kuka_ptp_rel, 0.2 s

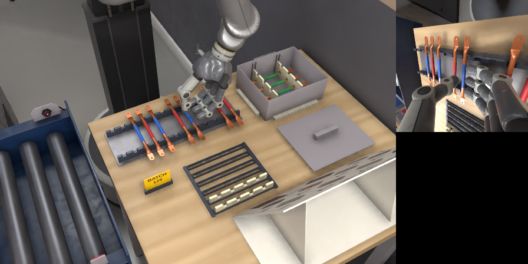R joints -5 45 15 117 -73 56 -35, 495 10 899, -1 -50 -87, 2 87 -50, 13, tips 0 -19 176, 30 17 179, 0 17 178, -30 17 178. Torso joints 862. Base. Camera 1222 -352 1714, -58 30 -75, 47 88 -1

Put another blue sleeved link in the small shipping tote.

PTP_REL {A1 -0.22, A2 1.00, A3 -0.61, A4 -0.11, A5 -0.84, A6 -0.94, A7 1.39}
